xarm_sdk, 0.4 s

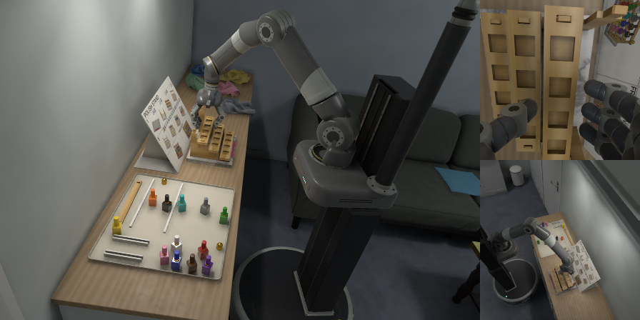R 467 -452 925, 3 -1 -100, 98 -18 3, 53, tips 0 -39 176, 30 37 178, 0 37 178, -30 37 178. Base. Camera 558 920 1687, -16 -81 -57, -99 10 13
arm.set_servo_cartesian([466.8, -452.0, 924.7, 178.2, 0.3, 79.9])
arm.set_gripper_position(296)
arm.move_thumb(0.0, -39.4, 175.6)
arm.move_index(30.3, 37.1, 178.1)
arm.move_middle(0.0, 37.0, 178.1)
arm.move_ring(-30.3, 37.2, 178.3)
base.move(0.0, 0.0, 0.0)

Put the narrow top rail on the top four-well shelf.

arm.set_servo_cartesian([467.7, -450.0, 944.2, 178.2, 0.3, 79.9])
arm.set_gripper_position(202)
arm.move_thumb(0.0, -27.5, 175.6)
arm.move_index(30.3, 25.1, 178.1)
arm.move_middle(0.0, 25.0, 178.1)
arm.move_ring(-30.3, 25.2, 178.3)
base.move(0.2, 0.0, 0.0)
